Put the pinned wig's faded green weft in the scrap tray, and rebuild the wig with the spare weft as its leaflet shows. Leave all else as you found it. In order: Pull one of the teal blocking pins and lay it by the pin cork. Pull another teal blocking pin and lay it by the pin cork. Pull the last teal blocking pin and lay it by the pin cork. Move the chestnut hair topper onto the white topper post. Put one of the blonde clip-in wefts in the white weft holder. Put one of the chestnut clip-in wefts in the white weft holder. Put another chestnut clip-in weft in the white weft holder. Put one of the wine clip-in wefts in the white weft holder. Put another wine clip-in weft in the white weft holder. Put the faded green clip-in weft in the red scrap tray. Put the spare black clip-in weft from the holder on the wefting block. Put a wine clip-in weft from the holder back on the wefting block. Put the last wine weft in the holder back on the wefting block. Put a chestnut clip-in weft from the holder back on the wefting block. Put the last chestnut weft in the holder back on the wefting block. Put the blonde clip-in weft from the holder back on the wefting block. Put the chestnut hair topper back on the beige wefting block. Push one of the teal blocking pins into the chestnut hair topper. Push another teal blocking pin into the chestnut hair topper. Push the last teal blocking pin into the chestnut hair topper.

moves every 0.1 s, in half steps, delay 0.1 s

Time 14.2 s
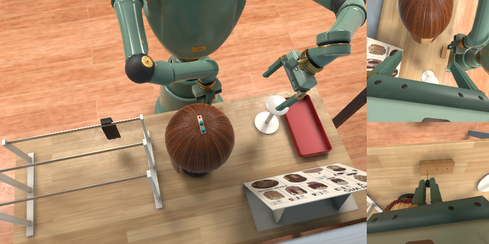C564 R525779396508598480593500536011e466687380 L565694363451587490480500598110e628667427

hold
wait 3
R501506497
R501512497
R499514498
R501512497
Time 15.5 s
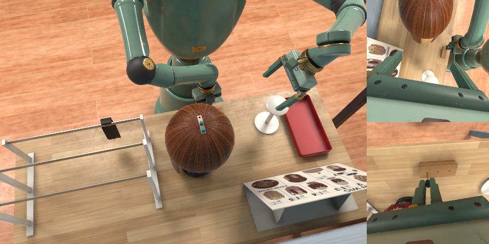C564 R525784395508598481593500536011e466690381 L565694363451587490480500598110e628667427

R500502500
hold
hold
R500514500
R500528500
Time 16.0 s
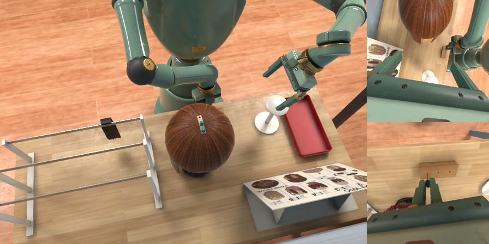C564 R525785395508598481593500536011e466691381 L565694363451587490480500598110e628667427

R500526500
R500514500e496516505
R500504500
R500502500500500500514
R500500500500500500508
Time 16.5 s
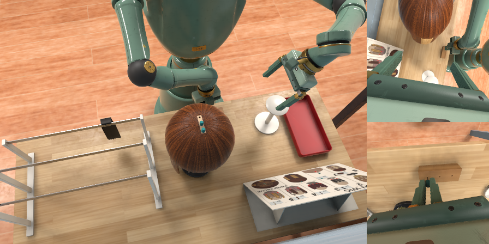C564 R525789395508598480593500536011e466695382 L565694363451587490480500598110e628667427

hold
hold
R498496501
R498478501
R499454498
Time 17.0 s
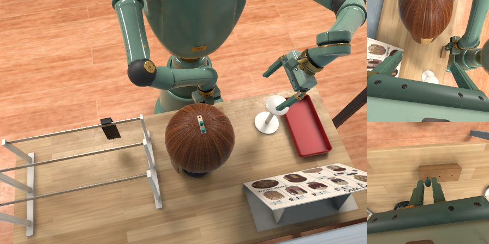C564 R525789395508598480593500536019e466695382 L565694363451587490480500598110e628667427

R500424490500504500500
R500400483500508500500
R501386477501510502500
R501386477501510502500
R503386476500510500500
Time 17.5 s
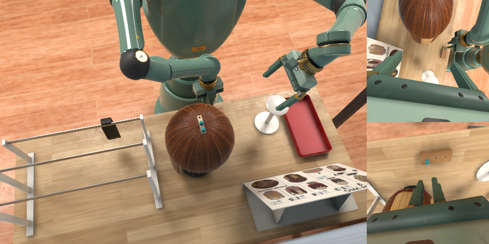C564 R525766391507598480595500531019e463680379 L565694363451587490480500598110e628667427

R501386477500510500500e477428499
R501386477501508502500e481430504
R500384476501510502500e480432506
R500386476498510501500
R501386477498510501500
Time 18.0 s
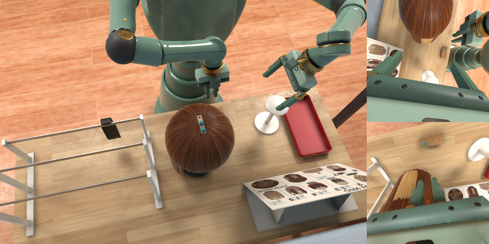C564 R526736385505598480597500523019e458660379 L565694363451587490480500598110e628667427

R502384474501510502500
R500386471501510502500
R496394462500510500500
R491402451500510500500
R480416436500510500500
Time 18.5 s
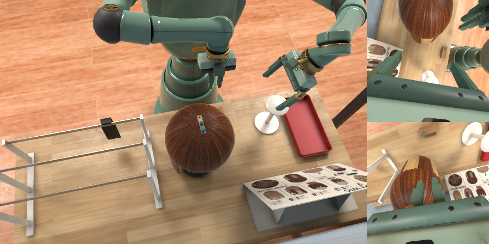C564 R525708377503598479599500515019e453644383 L565694363451587490480500598110e628668427

R474430423500510500500
R468448410500510500500
R466466404498508501500
R467494406498506501500
R470522414
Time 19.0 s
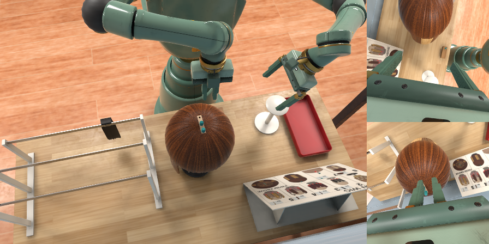C564 R518693355502598480600500507019e448637386 L565694363451587490480500598110e628668427

R475548432
R482562452
R489552476
R495532493
R501514502
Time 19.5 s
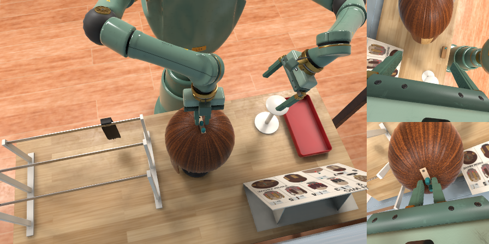C564 R513705342501598479600500506019e447645383 L565694362451587490480500598110e628668427

hold
hold
hold
R498498501500500500481
hold
hold
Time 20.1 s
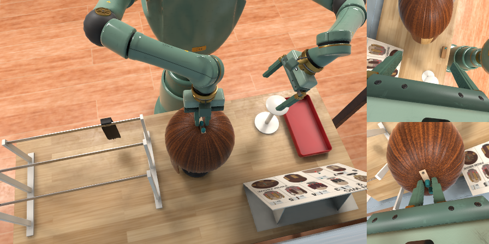C564 R513706342501598479600500506017e447646383 L565694363451587490480500598110e628668427

hold
R501494502
R501484502
R500462500
R500432500
R507422522497498499500
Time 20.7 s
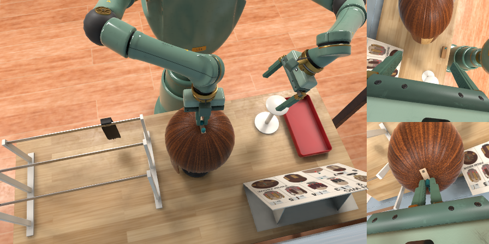C564 R513704342501598480600500506011e447644383 L565694362451587490480500598110e628668427

R519444560498496501500
R530478586501492502500
R533502594500490500500
R531522595502492499500
R532542597502492499500
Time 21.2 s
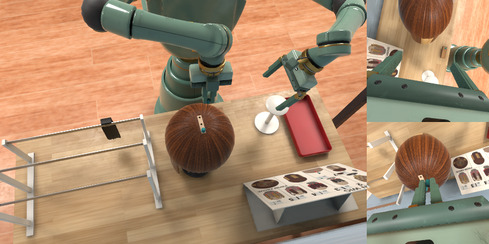C564 R519693357502598478599500511011e448636387 L565694363451587490480500598110e628668427

R530560591503490501500
R528572580503490501500e526536482
R522582565502490499500
R518590551500490500500
R512600543500490500500
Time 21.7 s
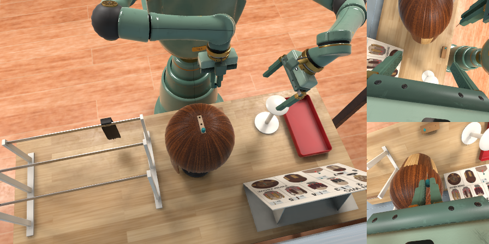C564 R526709378504598479598500519011e453643384 L565694363451587490480500598110e628667427

R511606538502490499500
R511604534501490497500
R510606532499490498500
R509606530499490498500
R509604530500492500500
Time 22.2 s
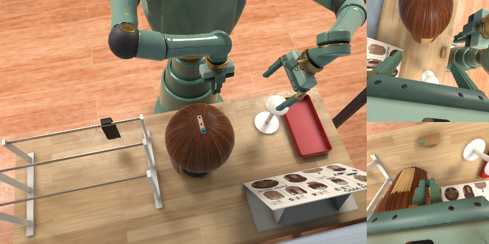C564 R529736387505598480596500527011e461657380 L565694363451587490480500598110e628667427

R509594528502492499500e528570498
R509578523499492498500e523562501
R505568518499494498500
R505562518500496500500
R504568517500496500500
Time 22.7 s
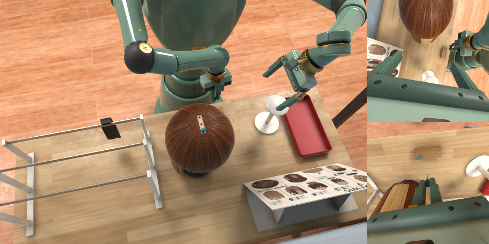C564 R532759393507598480594500534011e468674379 L565694363451587490480500598110e628667427

R506576515500496500500
R502576511499496498500
R502568506
R499544503
hold
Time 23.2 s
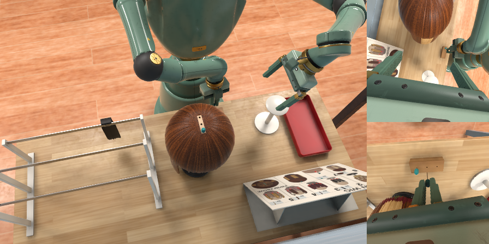C564 R533778396507598480593500537011e473687382 L565694363451587490480500598110e628667427

R500502500
hold
hold
hold
R499504503
R499510506
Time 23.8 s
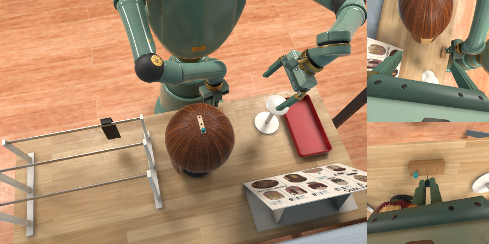C564 R533781396508598480593500537011e473689382 L565694363451587490480500598110e628667427

R499514503
R501514497
R501512497
R500506500
R500502500
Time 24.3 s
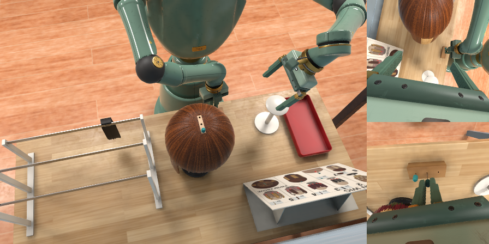C564 R533784396508598480593500537011e473691383 L565694363451587490480500598110e628667427

hold
hold
R498514501
R498528501
R499528503
R501514502
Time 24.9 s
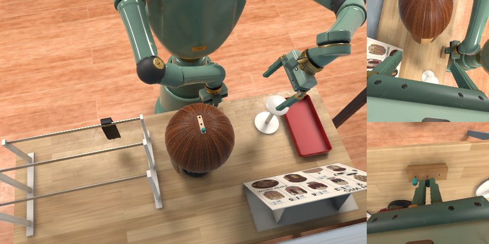C564 R533788396508598480593500537011e474693384 L565694363451587490480500598110e628667427

R498506501
R498502501502500499514
R498500501502500499508
R500498500500500500500
hold
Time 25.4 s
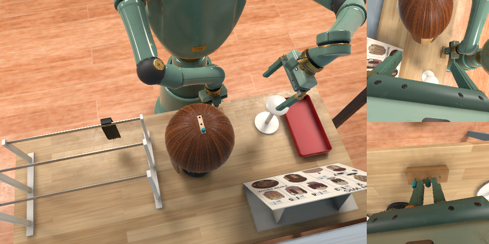C564 R533790396508598481593499537019e473695384 L565694363451587490480500598110e628667427

R500496500
R498478501
R499454498
R498426489500504500500
R498406479500508500500e480438482
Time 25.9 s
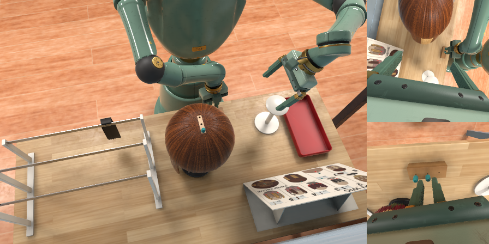C564 R532783396508598480593500536019e473691383 L565694363451587490480500598110e628667427

R498394475501510502500e476430483
R496390473501510502500
R496392473500508500500
R496390473500508500500
R496392473499510503500
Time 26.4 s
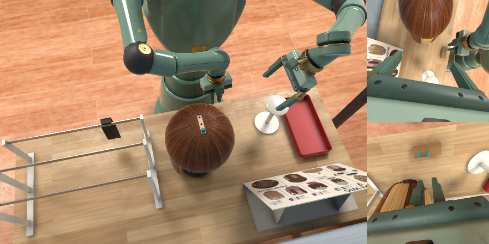C564 R532756390507598480596499529019e467673379 L565694363451587490480500598110e628667427

R495390472499510503500
R496392473500510500500
R496392473500510500500
R496394473501508502500e482442512
R495392472501508502500e480446514
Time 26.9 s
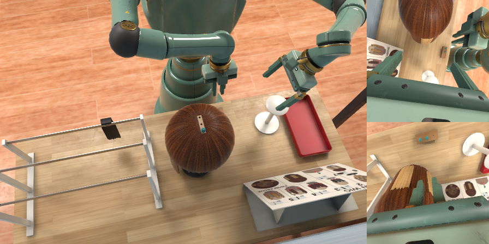C564 R531728383505598479598500521019e461655380 L565694363451587490480500598110e628668427

R494398466500510500500
R489404459498510501500
R484416448498510501500
R478424435500510500500
R472436420500510500500
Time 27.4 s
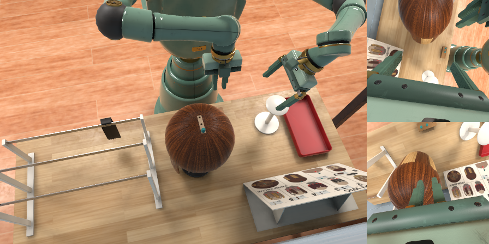C564 R528703372503598479599500513019e455641384 L565694363451587490480500598110e628667427

R466446407500508500500
R466466407500506500500
R465484410498506501500
R466508414
R468530418498502501500
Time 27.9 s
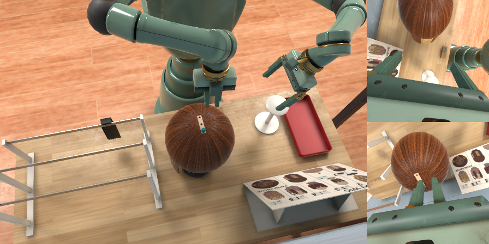C564 R519693349502598480600500506019e451638386 L565694363451587490480500598110e628667427

R474550433
R482558456
R491548480
R498530494
R500512500
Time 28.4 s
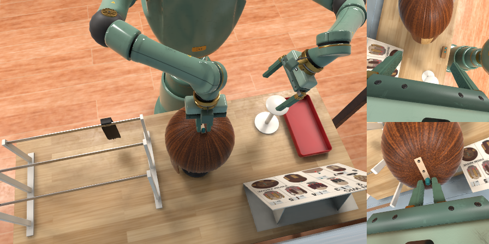C564 R514705336501598479600500506019e450646382 L565694362451587490480500598110e628667427

R499504503
hold
hold
hold
R501498502500500500481
hold
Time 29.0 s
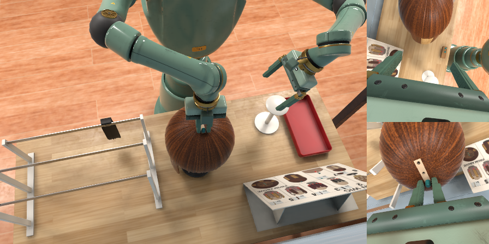C564 R514706336501598479600500506019e450647382 L565694363451587490480500598110e628667427

hold
hold
R500494500
R500486500
R500462500
R500430500
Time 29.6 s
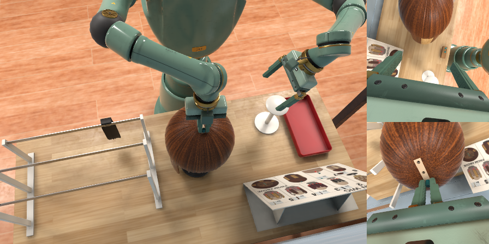C564 R514705336501598480600500506011e450647382 L565694362451587490480500598110e628668427

R509422523497498499500
R523444562499496498500
R532478590500492500500
R536498599501492502500
R532512590501492502500
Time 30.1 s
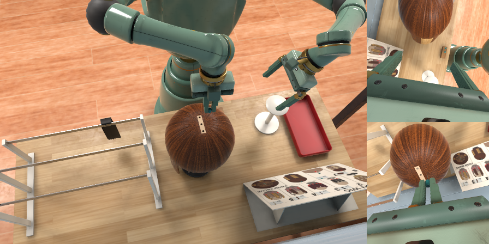C564 R519692349502598478600500510011e450638386 L565694363451587490480500598110e628667427

R526522574503494501500
R522526560502494499500
R519528557502494499500
R522536560500494500500
R525554568500492500500
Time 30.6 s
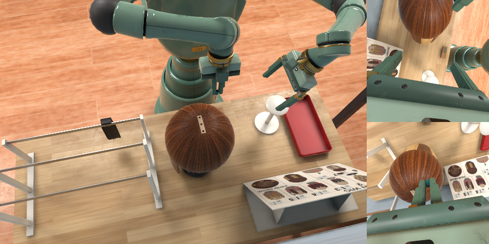C564 R526698366503598479599500515011e452638386 L565694362451587490480500598110e628667427

R528574570500490500500e529542482
R526588562502490499500e528550481
R521596551502492499500e535554484
R518604544502492499500
R517608539500490500500
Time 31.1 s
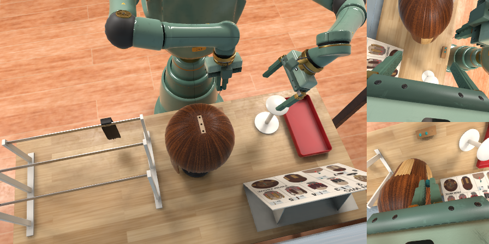C564 R532720382504598480597500523011e460647382 L565694363451587490480500598110e628668427

R516610538499490498500
R516608538499490498500
R515606536502490499500
R514600534500492500500
R511582527499494498500
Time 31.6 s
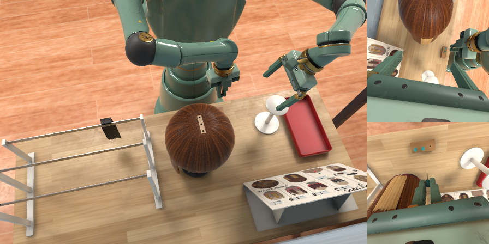C564 R537749391506598481595500531011e470664380 L565694363451587490480500598110e628668427

R510568522499494498500
R509564520500494500500e516552506
R509570520500496500500
R507582517500496500500
R506582513
